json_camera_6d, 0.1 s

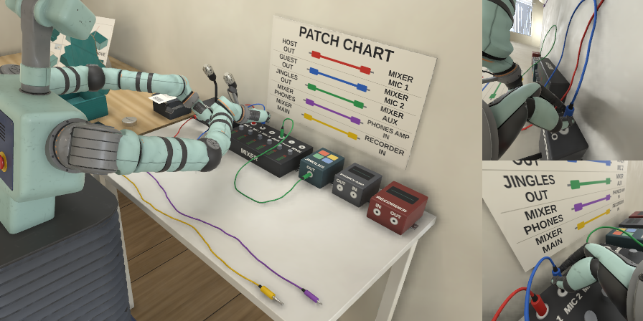R 80 -156 1527, 22 2 97, 96 17 -22, 3, tips 13 29 104, 13 51 106, 6 37 55. L -107 -123 1579, 36 53 77, -70 -40 60, 3, tips 13 -28 104, 13 -50 106, 6 -37 55. Base. Camera 1554, 3 -85 -53
{"right": {"position": [0.080, -0.156, 1.527], "rotation": [0.174, -0.985, -0.020, 0.959, 0.174, -0.222], "gripper": 0.003, "thumb": [0.013, 0.029, 0.104], "index": [0.013, 0.051, 0.106], "middle": [0.006, 0.037, 0.055]}, "left": {"position": [-0.107, -0.123, 1.579], "rotation": [-0.623, 0.748, -0.230, -0.696, -0.395, 0.599], "gripper": 0.003, "thumb": [0.013, -0.028, 0.104], "index": [0.013, -0.050, 0.106], "middle": [0.006, -0.037, 0.055]}, "base": [0.000, 0.000, 0.000]}

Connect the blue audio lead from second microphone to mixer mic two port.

{"right": {"position": [0.080, -0.155, 1.528], "rotation": [0.174, -0.984, -0.019, 0.959, 0.174, -0.221], "gripper": 0.000, "thumb": [0.012, 0.036, 0.102], "index": [0.014, 0.045, 0.104], "middle": [0.005, 0.037, 0.056]}, "left": {"position": [-0.107, -0.124, 1.580], "rotation": [-0.622, 0.748, -0.230, -0.697, -0.395, 0.599], "gripper": 0.000, "thumb": [0.013, -0.034, 0.102], "index": [0.014, -0.044, 0.104], "middle": [0.006, -0.037, 0.055]}, "base": [0.000, 0.000, 0.000]}
